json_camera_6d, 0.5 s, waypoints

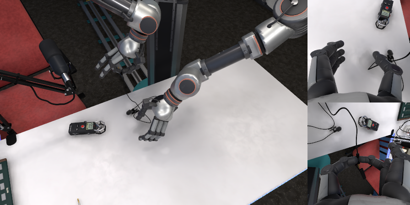R -123 -108 811, -46 70 55, -78 -2 -63, 1, tips 0 -11 128, 23 77 145, 0 7 130, -23 78 145. L -37 87 789, -61 64 47, -33 -75 58, 72, tips 0 45 145, 23 -44 147, 0 -44 147, -23 -44 147. Base. Camera 757, 0 -62 -79
{"right": {"position": [-0.123, -0.108, 0.811], "rotation": [0.429, 0.711, -0.557, -0.779, -0.020, -0.626], "gripper": 0.001, "thumb": [0.000, -0.011, 0.128], "index": [0.023, 0.077, 0.145], "middle": [0.000, 0.007, 0.130], "ring": [-0.023, 0.078, 0.145]}, "left": {"position": [-0.037, 0.087, 0.789], "rotation": [-0.720, -0.198, -0.665, -0.330, -0.746, 0.578], "gripper": 0.072, "thumb": [0.000, 0.045, 0.145], "index": [0.023, -0.044, 0.147], "middle": [0.000, -0.044, 0.147], "ring": [-0.023, -0.044, 0.147]}, "base": [0.000, 0.000, 0.000]}

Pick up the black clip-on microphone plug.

{"right": {"position": [-0.123, -0.109, 0.810], "rotation": [0.429, 0.712, -0.556, -0.779, -0.021, -0.627], "gripper": 0.000, "thumb": [0.000, -0.004, 0.124], "index": [0.023, 0.077, 0.145], "middle": [0.000, -0.008, 0.120], "ring": [-0.023, 0.078, 0.145]}, "left": {"position": [-0.036, 0.086, 0.789], "rotation": [-0.719, -0.199, -0.666, -0.330, -0.746, 0.579], "gripper": 0.072, "thumb": [0.000, 0.046, 0.145], "index": [0.023, -0.044, 0.147], "middle": [0.000, -0.044, 0.147], "ring": [-0.023, -0.044, 0.147]}, "base": [0.000, 0.000, -0.203]}
